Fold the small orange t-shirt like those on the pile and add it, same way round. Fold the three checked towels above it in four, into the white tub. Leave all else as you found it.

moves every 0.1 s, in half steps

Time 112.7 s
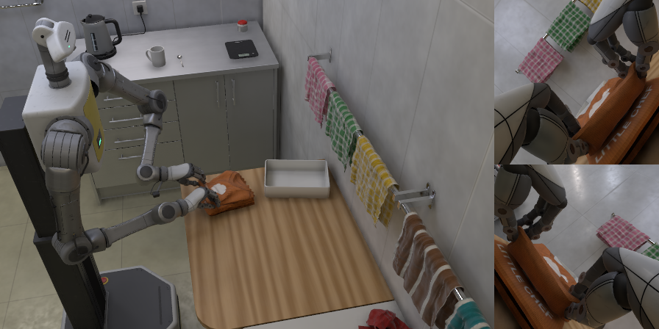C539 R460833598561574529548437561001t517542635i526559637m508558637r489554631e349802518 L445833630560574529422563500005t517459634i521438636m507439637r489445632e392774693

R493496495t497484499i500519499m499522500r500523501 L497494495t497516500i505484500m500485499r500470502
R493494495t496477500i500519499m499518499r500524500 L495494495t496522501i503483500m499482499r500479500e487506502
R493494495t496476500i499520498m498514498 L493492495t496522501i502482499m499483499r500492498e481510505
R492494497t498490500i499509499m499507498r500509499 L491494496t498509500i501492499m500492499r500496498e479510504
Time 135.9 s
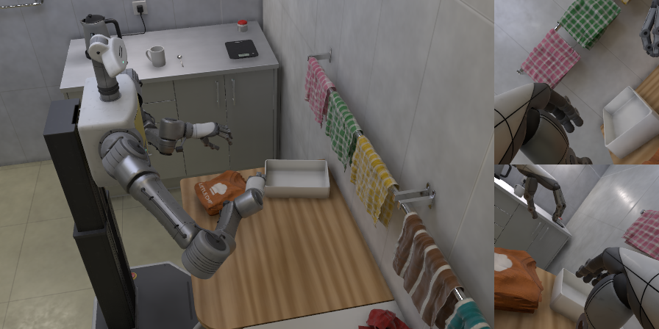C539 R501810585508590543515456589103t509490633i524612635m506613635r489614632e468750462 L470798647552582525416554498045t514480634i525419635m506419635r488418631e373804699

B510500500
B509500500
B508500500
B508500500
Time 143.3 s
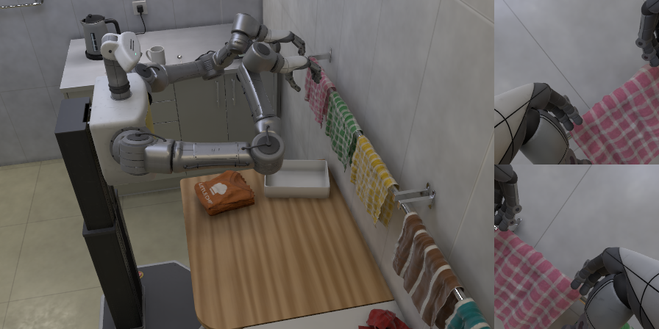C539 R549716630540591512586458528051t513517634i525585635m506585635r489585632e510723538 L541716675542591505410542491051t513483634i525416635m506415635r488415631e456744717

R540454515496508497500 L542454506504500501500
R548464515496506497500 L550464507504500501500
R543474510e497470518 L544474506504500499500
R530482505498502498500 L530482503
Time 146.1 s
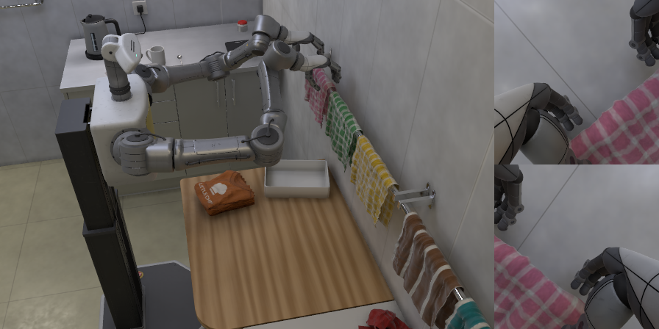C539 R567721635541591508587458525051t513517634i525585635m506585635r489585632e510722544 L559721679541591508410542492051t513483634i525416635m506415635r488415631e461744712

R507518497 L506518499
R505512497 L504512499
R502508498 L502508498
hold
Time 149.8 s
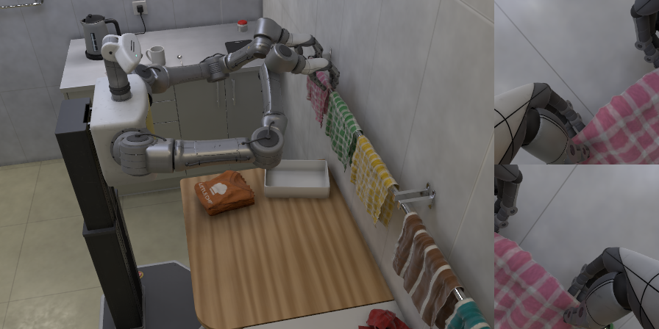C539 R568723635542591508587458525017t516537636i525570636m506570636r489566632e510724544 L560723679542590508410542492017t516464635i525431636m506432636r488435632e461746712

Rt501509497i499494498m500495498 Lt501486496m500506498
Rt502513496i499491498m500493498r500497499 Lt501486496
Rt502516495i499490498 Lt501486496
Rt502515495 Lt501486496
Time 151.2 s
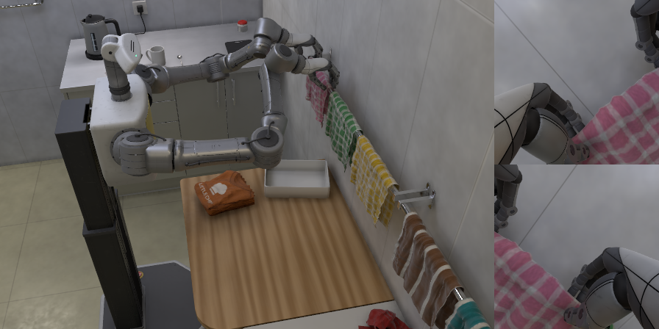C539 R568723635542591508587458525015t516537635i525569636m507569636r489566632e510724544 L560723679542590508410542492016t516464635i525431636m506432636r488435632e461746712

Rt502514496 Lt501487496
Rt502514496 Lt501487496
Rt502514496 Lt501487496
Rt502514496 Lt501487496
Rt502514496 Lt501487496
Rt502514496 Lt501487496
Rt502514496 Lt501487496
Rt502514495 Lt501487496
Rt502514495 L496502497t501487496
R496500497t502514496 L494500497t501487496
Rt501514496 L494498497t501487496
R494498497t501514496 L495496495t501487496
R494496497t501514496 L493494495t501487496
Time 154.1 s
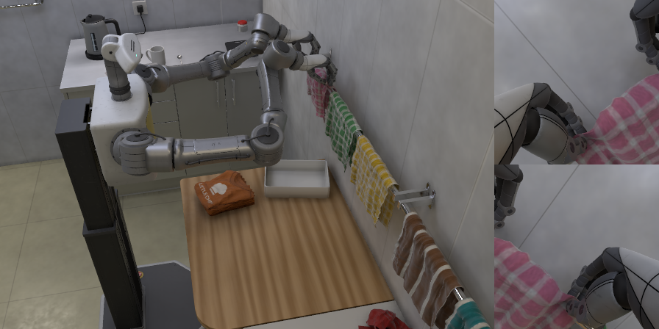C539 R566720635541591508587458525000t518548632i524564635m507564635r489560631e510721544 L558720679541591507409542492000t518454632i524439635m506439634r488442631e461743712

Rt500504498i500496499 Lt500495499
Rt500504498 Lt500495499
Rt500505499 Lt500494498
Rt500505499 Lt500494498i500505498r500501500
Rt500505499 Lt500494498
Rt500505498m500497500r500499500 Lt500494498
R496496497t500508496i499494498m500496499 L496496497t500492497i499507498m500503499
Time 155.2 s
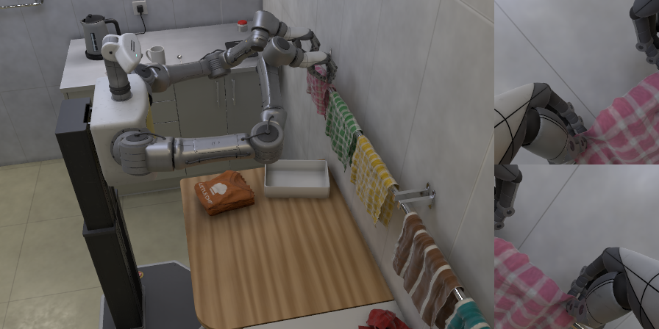C539 R566717635541591508587458525000t518548632i524563635m506562634r489557630e510719544 L558717679541591508409542492000t518453633i525439635m507439635r488444631e462741712

R489446494t502521490 L489444496t502478490
R487440494498500500500t502521490i498486495m500493497r500499500 L487440496500500498500t502478490m499508497r500502499
R483440493t502522490 L485440495t502478489m500507497
R481440494t502522490e495458505 L483442495t502478489
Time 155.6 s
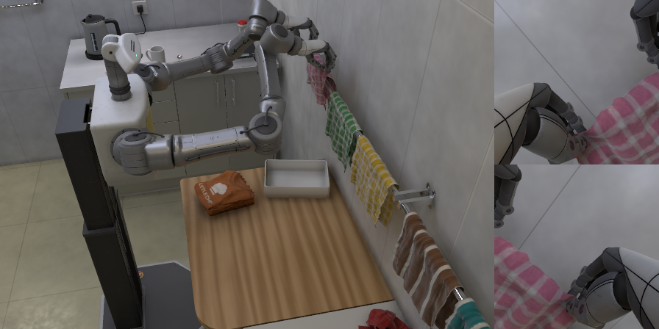C539 R564704634541591507587458525000t518548632i524563635m506562634r489556630e509712546 L556704678542591507410542492000t518453633i525438635m506441634r488447630e464733711

R477442494t502522489 L477442494t502478489i498516493
R471440491t502522489 L471438493t502478489
R461440489t502522489 L461438489t502478489
R455444490t502522489 L455446488t502478490
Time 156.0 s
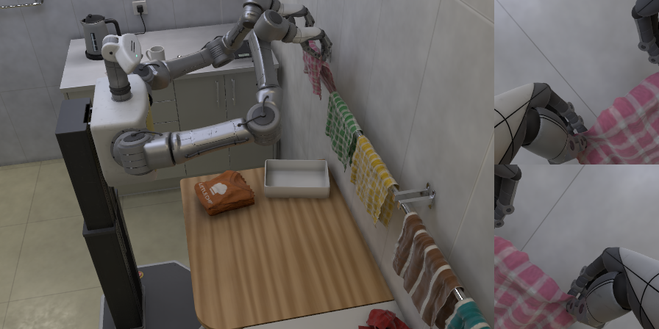C539 R559694633541591507587458525000t518548633i525563635m506562635r489555630e508704547 L551694678542591507410542492000t518453632i526438635m506440634r488447629e466725711

R451458489t502522489 L452460487t502478490
R450474487t502522489 L449472489t502478490e494482509
R446494482t502522489 L446492484t502478489e484488521
R441508479t502522489e503504482 L441506477t502478489e469488535
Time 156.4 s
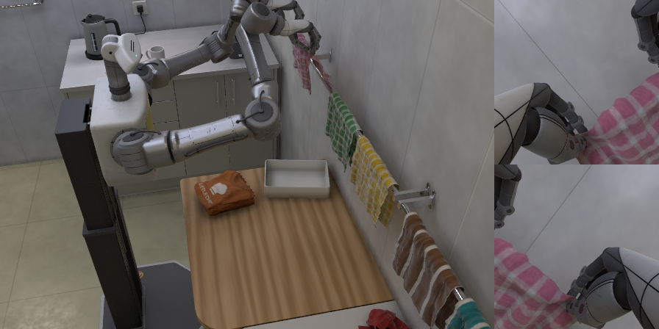C539 R550687631542591507587458525000t518548633i525563635m506562635r489555630e508701546 L541687676542590508410543492000t518452633i526438635m506440634r488447629e464721713

R440520475t502522489e504498468 L440520473t502478489e454484542
R444524471t502522489e500484455 L442524471t502478490e455478547
R459528470t502522489e499480449 L458528472t502478490e461482534
R475530471t502522489e499484451 L475530471t502478490e481498515
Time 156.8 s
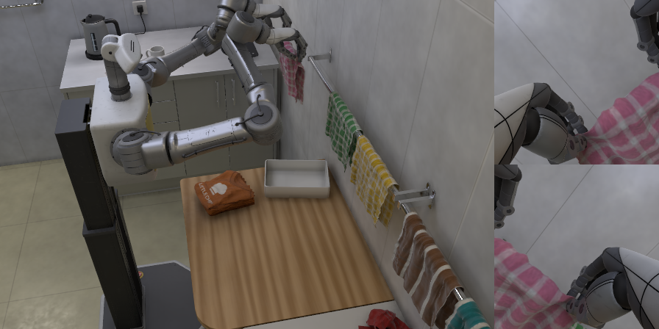C539 R538691627542590507587457525000t518548633i525563635m506562635r489555630e508698538 L530691671542590508410543492000t518452632i526438635m506440634r488447629e455717722

R489536472t502522489e498490453 L489536470t502478489
R496542469t502522489e497490451 L496540469t502478489
R496546467t502522489e497496449 L498546467t502478490
R494546464t502522489e500514453 L494546466t502478490
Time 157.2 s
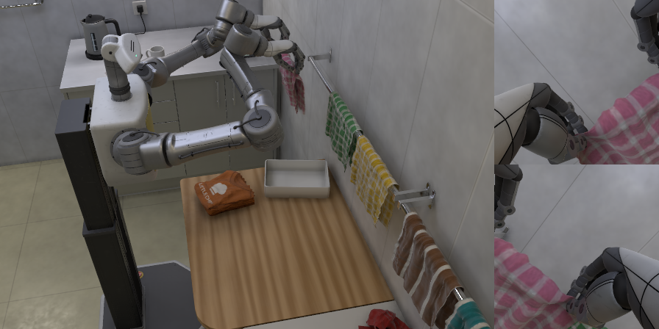C539 R536700620542591507587458525000t518548633i525563635m506562635r489555630e507696527 L528701665542591508410542492000t518452633i526438635m506440634r488447629e455721721

R495550462t502522489e504532458 L495548462t502478490
R497552463t502522489e504538458 L497552461t502478489
R501554460t502522489 L499554459t502478489
R501556460t502522489 L501556460t502478489
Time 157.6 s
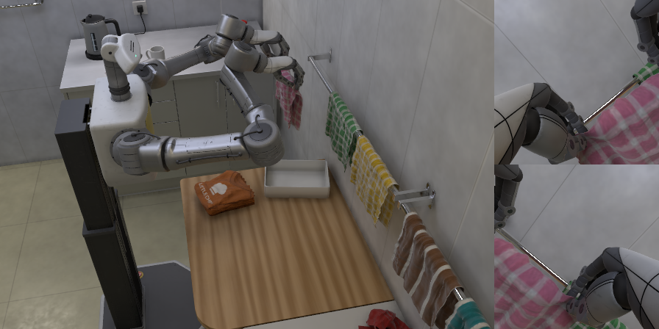C539 R536712613542591507587458525000t518548633i525563635m506562635r489555630e508703518 L528712657542590508410542492000t518452633i526438635m506440635r488447629e457728719

R501554460t502522489 L501556460t502478490
R501554460t502522489 L501554460t502478490
R503554460t502522489 L501552460t502478490
R503552462t502522489 L503550462t502478489
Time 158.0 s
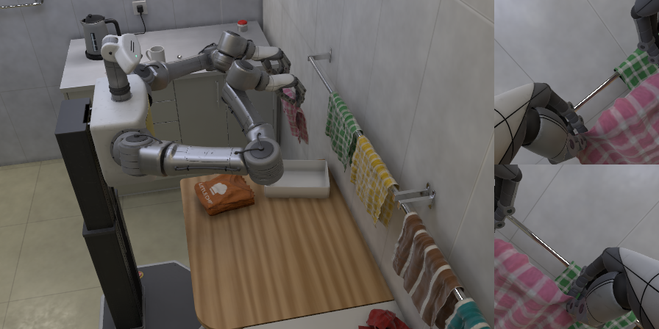C539 R536722606542591507587458525000t518548633i525563635m506562635r489555630e507711509 L528722650542591508410542492000t518452633i526438635m506440635r488447629e461735715

R503550462t502522489 L505548462t502478489
R505546462t502522489e488530457 L505548462t502478489
R505546462t502522489e486530455 L505548462t502478489e512528478
R505546462t502522489e486532457 L505546462t502478490e506514491
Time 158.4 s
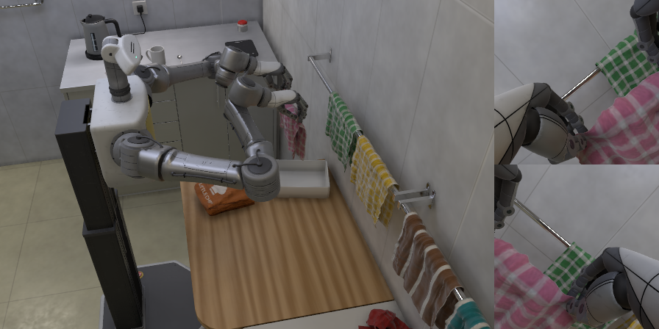C539 R538734597541591507587458525000t518548633i525563635m506562635r489555630e505718500 L530734641542591508410542492000t518452633i526438635m506440635r488447629e464742710

R505544462t502522489e483542458 L505544462500500498500t502478490e511526476
R505546462500500498500t502522489e483550462 L503546460t502478490
R507546461t502522489 L506544458t502478489
R508544459t502522489 L507544461500500498500t502478489i496517493
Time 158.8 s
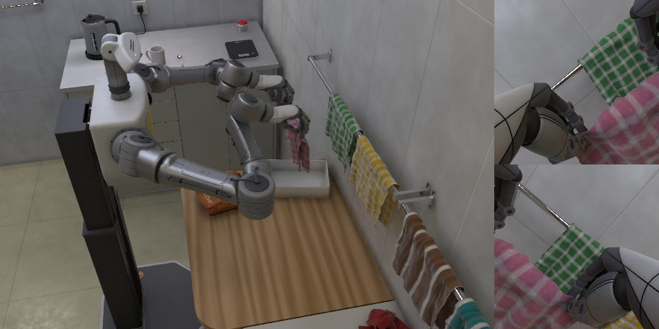C539 R540744589542590508587457525000t518548633i525563635m506562635r489555630e501727491 L532744633542590508410543492000t518452633i526438635m506440635r488447629e466747704

R505546460t502522489 L507546461t502478489
R505544460500500498500t502522489 L507544461t502478489
R507544461t502522489 L507544463t502478489
R507544461t502522489 L507544463500500498500t502478489
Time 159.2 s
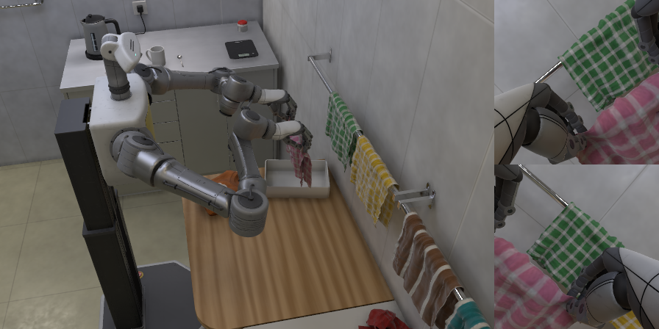C539 R542753580543590508587457525000t518548633i525563635m506562635r489555630e495733482 L534753625543590508410544492000t518452633i525437635m506440635r488447629e468754698

R507544461t502522489 L507544461t502478489
R507544461t502522489e472518464 L507544461t502478489
R509544461500500498500t502522489e472516464 L507544463t502478489e509522473
R509544463t502522489e472518466 L507544463t502478489e507520475
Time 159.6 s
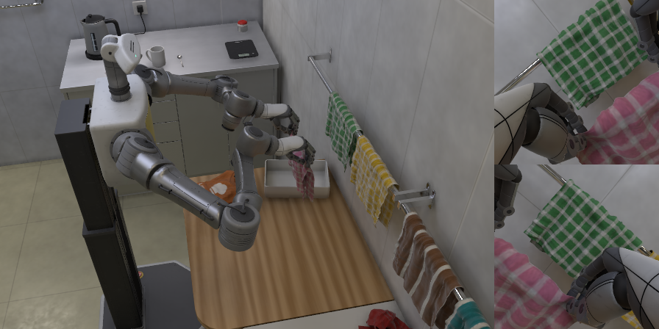C539 R544763572543590508586456525000t518548633i525563635m506562635r489555630e489737474 L536763616543590508411544492000t518452633i525437635m506440635r488447629e470759691

R506544465t502522489e469518468 L507542463500502498500t502478489e502528468
R506546465t502522489e471518470 L506544465t502478489e496540465
R508546465500500498500t502522489 L508546465498500498500t502478489e498536467
R508546465t502522489 L508546467t502478489
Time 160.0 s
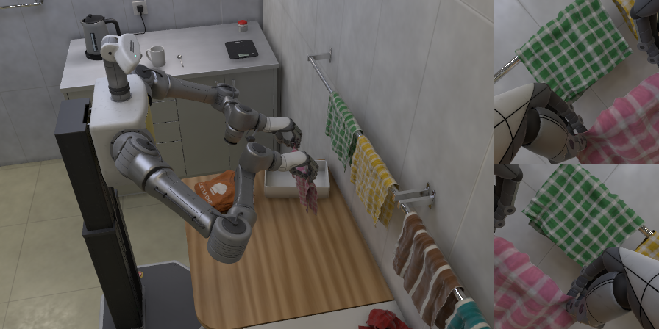C539 R546772565544590508586456525000t518548633i525563635m506562635r489555630e482741467 L538772609544589508411545493000t518452633i525437635m506440635r488447629e471766684

R508546465501500496500t502522489 L508546467501500496500t502478489
R508546467t502522489 L508546467501500496500t502478489
R510546467501500496500t502522489 L510548467501500496500t502478489
R512546470501500496500t502522489e476516485 L510548467499500496500t502478489e499518473
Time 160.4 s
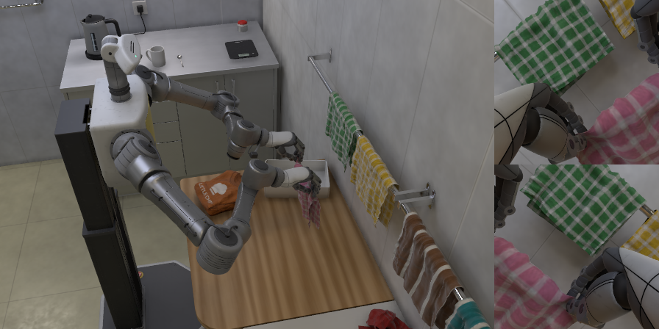C539 R549782558546589508585454525000t518548633i525563635m506562635r489555630e476745462 L540782602546588509412547493000t518452633i525437635m506440635r488447629e470771678

R512546470501500496500t502522489 L512546470499500496500t502478489
R512546470t502522489 L511546472t502478489
R509544471500500498500t502522489 L509544473500502498500t502478489
R509536475501500496500t502522489 L508538477501502496500t502478489
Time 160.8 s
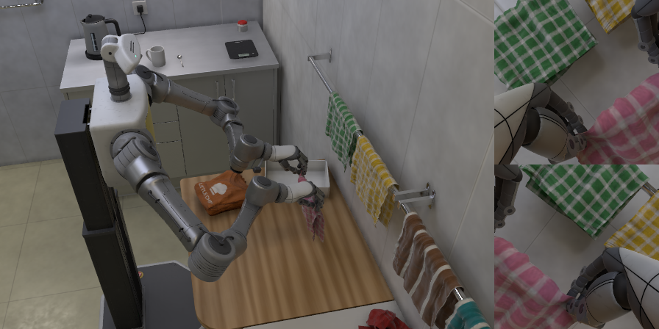C539 R552792551547588509584452525000t518548633i525563635m506562635r489555630e471749459 L543792595548587509413548493000t518452633i525437635m506440635r488447629e470775672

R505526483t502522489 L507526483t502478489
R504518489t502522489 L504516489t502478489
R501508496t502522489 L501508494t502478489
Rt502522489 L498502500t502478489
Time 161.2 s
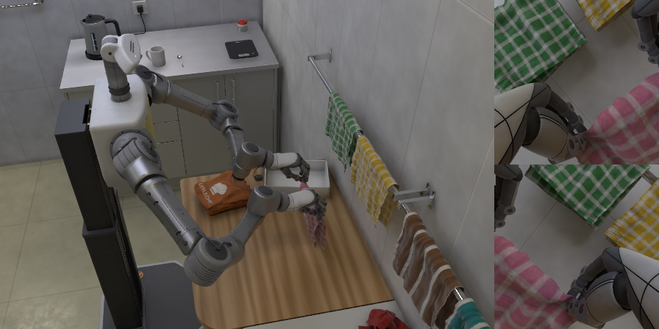C539 R553798547549587509583451525000t518548633i525563635m506562635r489555630e469751458 L545798591549587509413550494000t518452633i525437635m506440635r488447629e469777669

Rt502522489 Lt502478489
Rt502522489 Lt502478489
Rt502522489 Lt502478489
Rt502522489 Lt502478489
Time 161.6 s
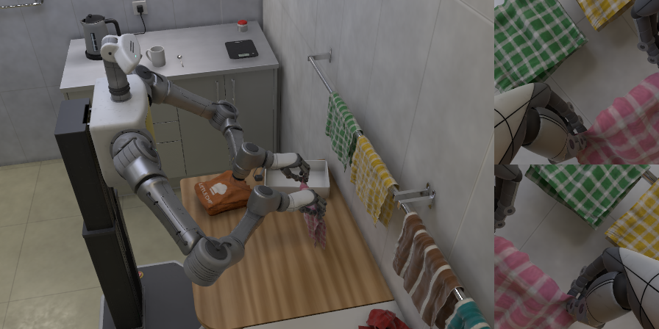C539 R553798547549587509583451524000t518548633i525563635m506562635r489555630e469751458 L545798591549587509413550494000t518452633i525437635m506440635r488447629e469777669

R497498504t502522489 L497498504t502478489e504494501
R499496506t502522489 L497498506t502478489e504494503
Rt502522489 Lt502478489e502496500
Rt502522489 L497498504t502478489
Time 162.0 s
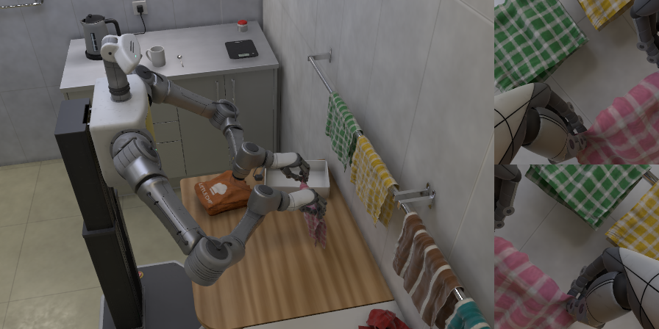C539 R554798548549587509583451524000t518548633i525563635m506562635r489555630e469752458 L545798592549587509413550493000t518452633i525437635m506440635r488447629e469776670

Rt502522489 Lt502478489
Rt502522489 Lt502478489
Rt502522489 Lt502478489
R497498504t502522489 Lt502478489
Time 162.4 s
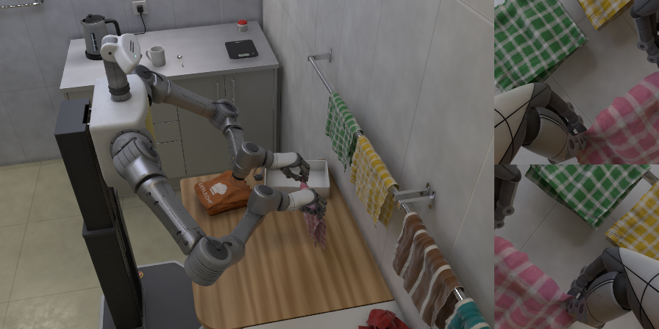C539 R554798548549587509583451524000t518548633i525563635m506562635r489555630e469752458 L545798592549587509413550494000t518452633i525437635m506440635r488447629e469776670

Rt502522489 Lt502478489
Rt502522489 Lt502478489
Rt502522489 Lt502478489
Rt502522489 Lt502478489
R496498501t502522489 Lt502478489
R496504501t502522489 L498504502500498498500t502478489
R498512502t502522489 L498512502t502478489
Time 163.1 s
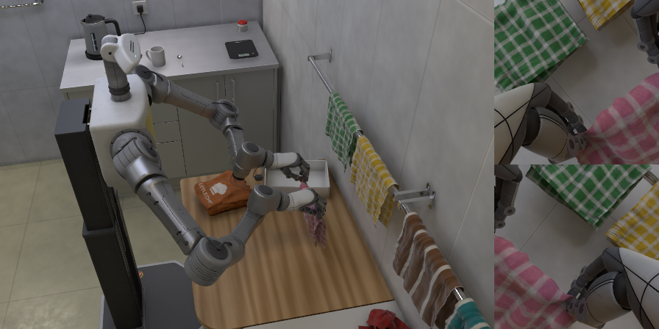C539 R553798548549587509583451524000t518548633i525563635m506562635r489555630e469752459 L545798592549587509414550493000t518452633i525437635m506440635r488447629e469776669

R498522502500500498500t502522489 L496520501t502478489
R496528501t502522489e499518506 L496526501t502478489
R492532501500502498500t502522489 L494532501500500498500t502478489
R492530501501500496500t502522489 L492532501t502478489
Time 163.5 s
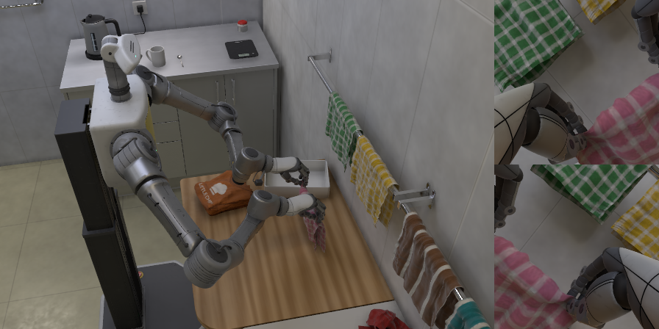C539 R553804548550586509583450524000t518548633i525564635m506562635r489555630e468756459 L545804592550586510414551493000t518452633i525437635m506440635r488447629e468779669

R488526500t502522489 L490526500501500496500t502478489e492510499
R486520499498500498500t502522489 L486520499t502478489e494506499
R478512498501500496500t502522489 L478514498t502478489e492510499
R468510496t502522489 L468510498498500498500t502478489e490514500
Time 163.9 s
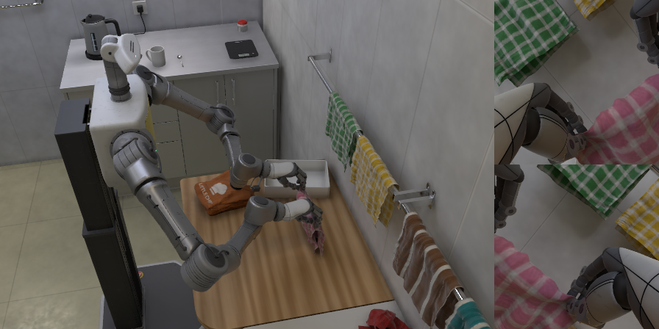C539 R550809547552585509582448524000t518548633i525564635m506562635r489555630e465760459 L542809591551585510415552493000t518452633i525437635m506440635r488447629e466782669

R460508495500500498500t502522489 L460506495499500496500t502478489e488516500
R456506494500500498500t502522489 L456506494501500496500t502478489e488516498
R458508494501500496500t502522489 L458508494t502478489e487516496
R460510495t502522489 L460512495500500498500t502478489e487516496
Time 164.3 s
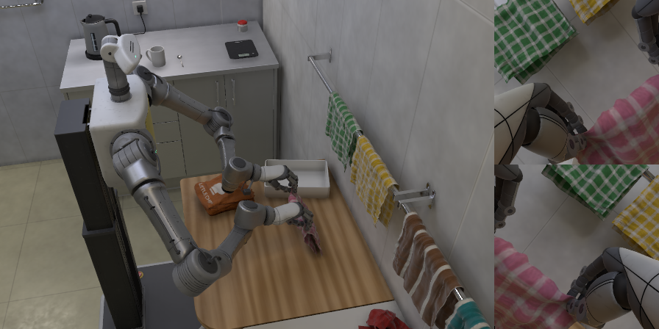C539 R543810546553584510581446524000t518548633i525564635m506562635r489555630e460761456 L535810590553584510416554493000t518452633i525437635m506440635r488447629e463785669

R464514495500500498500t502522489 L464512495t502478489e489514496
R468516496t502522489 L466516496500500498500t502478489e489514496
R470518497498500498500t502522489 L470518497t502478489
R470520497t502522489 L470522497500500498500t502478489
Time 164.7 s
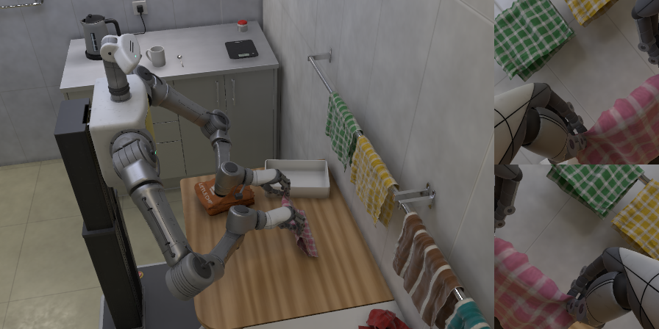C539 R536814545555583510580445524000t518548633i525564635m506562635r489555630e456764455 L528814589555583510417555493000t518452633i525437635m506440635r488447629e460788668

R470524497500500498500t502522489 L472524497t502478489
R472526497t502522489 L472526495t502478489
R472526497t502522489 L474526495500500498500t502478489
R474526497500500498500t502522489e488512500 L472528497t502478489
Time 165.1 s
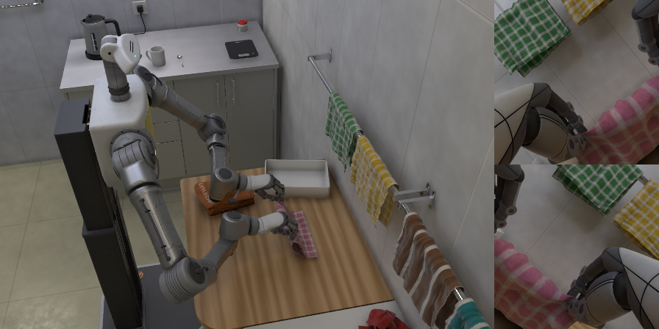C539 R530820544555583510579444524000t518548633i525564635m506562635r489555630e451767454 L522820588555583510418556493000t518452633i525437635m506440635r488447629e456792668

R474528497t502522489 L472526499500500498500t502478489
R474528497t502522489 L474526499t502478489e489510494
R472526497t502522489 L474526497500500498500t502478489e491510494
R472524497500500498500t502522489 L472526497t502478489e489512494
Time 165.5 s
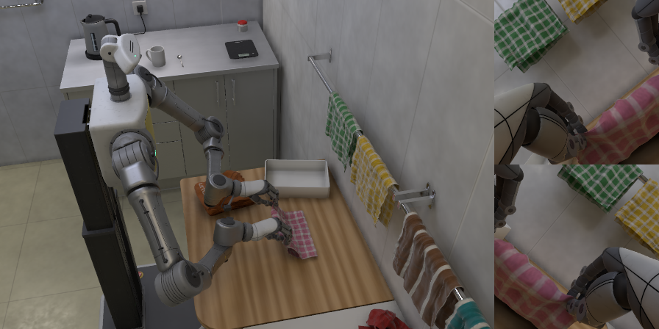C539 R526825543556582510579443523000t518548633i525564635m506562635r489555630e448770454 L518825587556582511418557494000t518452633i525437635m506440635r488447629e453795667

R472526497t502522489 L472526497500500498500t502478489
R474526497500500498500t502522489 L472526497t502478489
R472526497500500498500t502522489 L474526497500500498500t502478489
R472526497t502522489 L474526495t502478489
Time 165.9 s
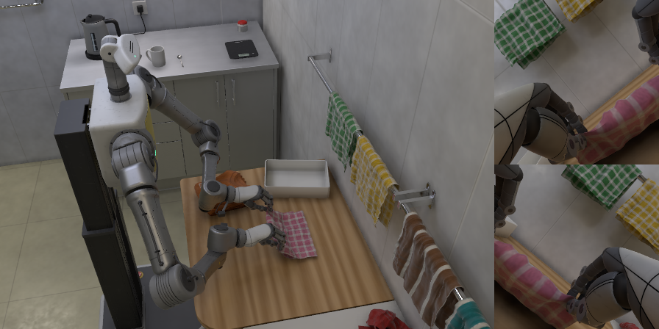C539 R520831542557581510578442523000t518548633i525564635m506562635r489555630e444773454 L512831586558581511419558494000t518452633i525437635m506440635r488447629e450798666

R474526497500500498500t502522489 L474526495500500498500t502478489
R474524497t502522489 L472524497t502478489
R472524495500500498500t502522489e487508502 L472526497500500498500t502478489e489510494
R472524495t502522489e489508502 L472526497t502478489e489508492
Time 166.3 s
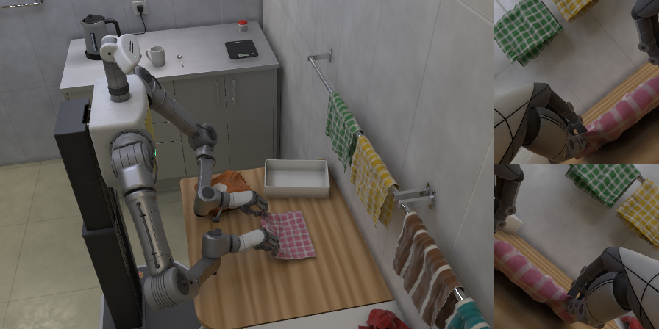C539 R515837541558581511578441523000t518548633i525564635m506562635r489555630e440776454 L507836585558580511420559494000t518452633i525437635m506440635r488447629e446801664

R472524497500500498500t502522489e487510502 L472524497500500498500t502478489
R472522497500500498500t502522489 L472522497500500498500t502478489
R472520497501500496500t502522489 L472518497t502478489
R476514498t502522489 L474516497500500498500t502478489
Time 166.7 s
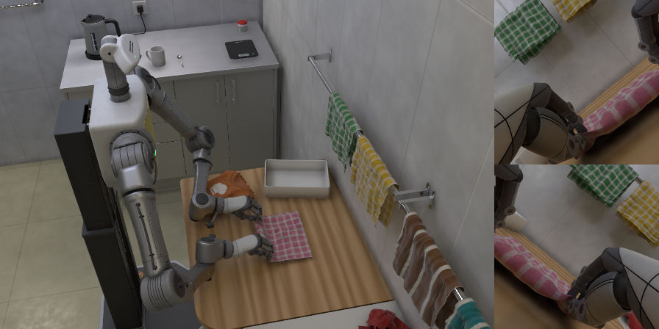C539 R509842540560579511576439522000t518548633i525564635m506562635r489555630e437778455 L501842584560579511421561494000t518452633i525437635m506440635r488447629e443804663

R480512498t502522489 L480510498t502478489
R486506499t502522489 L486506499500500498500t502478489
R492502501t502522489 L492504501t502478489
Rt502522489 Lt502478489
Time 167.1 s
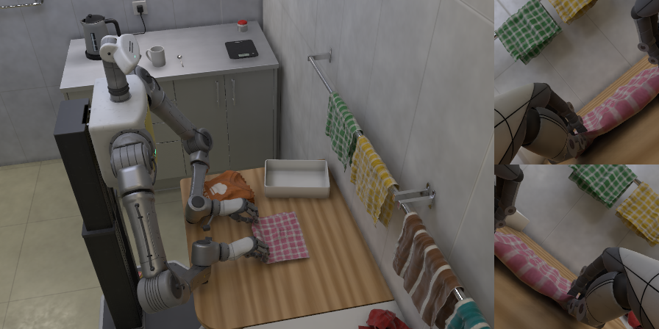C539 R506844539560579511576439522000t518548633i525564635m506562635r489555630e435779455 L498844584561579512421562494000t518452633i525437635m506440635r488447629e441805662

Rt502522489 Lt502478489
Rt502522489 Lt502478489
Rt502521489r500501500 Lt502479490
R498494500498500502500t500510495i499493497m500499499r500507501 L498494502497500504500t500490495i498509497m500501499r500493502
R496490499497498508500t497489501i500507500m501510501r500513501 L496490499496500509500t497511500i499493499m500488500r500483502
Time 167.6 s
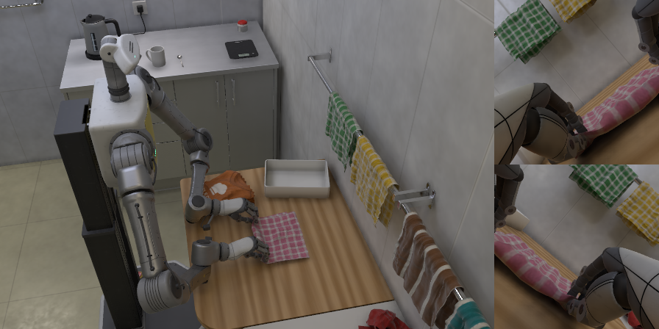C539 R506844539559580510577440523000t518548632i524563635m506563634r489560631e435779454 L498843583559580511420560494000t518452632i525438635m506439634r488443631e441805663

R496488499497498514500t495474502i500517501m501518501r500523501 L496490499497500516500t495526502i500483500m500480501r500479501
R498486502496500520500t495470502i500519501 L496488501497500518500t495529502i500480500m500481501r500479500e507492507
R500486502496500522500t497481501i500511500m500510500 L498488502496500520500t497519501i500487501e509492508
R500488502496500522500r500505500 L500486502494500521500t499507500i500496500r500493500e509494508
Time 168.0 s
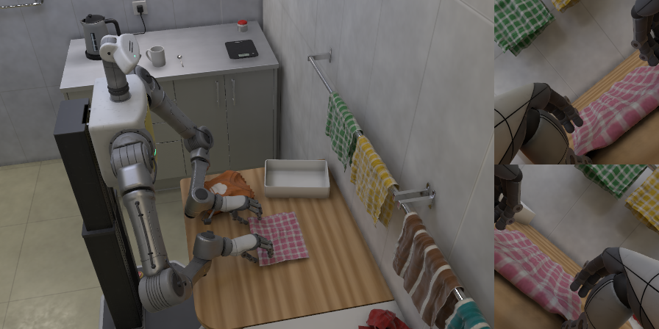C539 R506842539547588509584452525044t514520634i524581635m507581635r489580631e437774452 L498842583548587509413548492045t514480634i525418635m506419635r488420631e442804664

R500488502496500520500t500499500m500501500 L502488502496502522500t500501500
R500486502494498519500 L502488502496502520500
R502488502494498519500 L504488501498502520500
R504488503494498521500e535470498 L504488501498502520500
